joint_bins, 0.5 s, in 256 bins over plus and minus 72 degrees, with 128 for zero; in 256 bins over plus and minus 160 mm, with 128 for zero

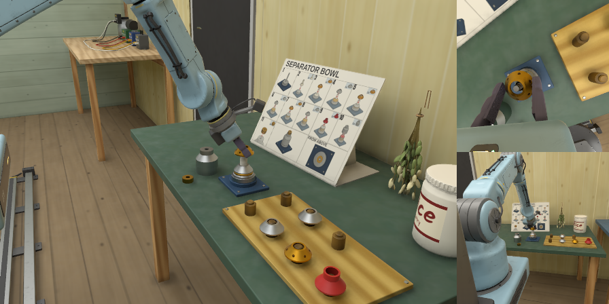R joints -3 55 -3 98 56 -11 145, 702 -19 92, 54 -15 -82, -26 -97 1, 46. Torso joints 482. Base. Camera 287 -787 449, 40 83 -38, 90 -43 0

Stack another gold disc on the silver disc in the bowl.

133 137 135 125 121 119 136 207 129 128 128 128
